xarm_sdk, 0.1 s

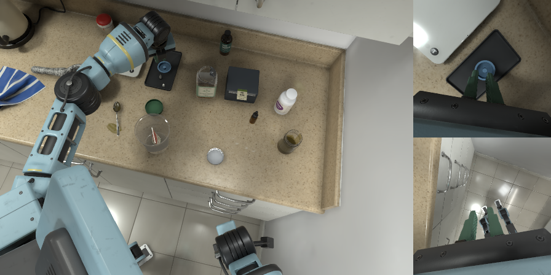R 415 -58 128, 7 -1 -100, -26 -96 0, 22. L 579 629 79, 6 18 -98, 98 -22 2, 16. Base. Camera 323 0 962, 24 28 -93, 84 -55 5
right.set_servo_cartesian([415.2, -58.5, 128.0, -179.7, -4.0, -15.3])
right.set_gripper_position(167)
left.set_servo_cartesian([579.2, 628.6, 78.6, 178.6, -10.8, 77.8])
left.set_gripper_position(127)
base.move(0.0, 0.0, 0.0)

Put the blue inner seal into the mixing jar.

right.set_servo_cartesian([414.6, -58.2, 128.3, -179.7, -4.0, -15.3])
left.set_servo_cartesian([589.8, 626.1, 79.1, 179.0, -11.4, 73.1])
base.move(0.1, -0.1, 0.0)
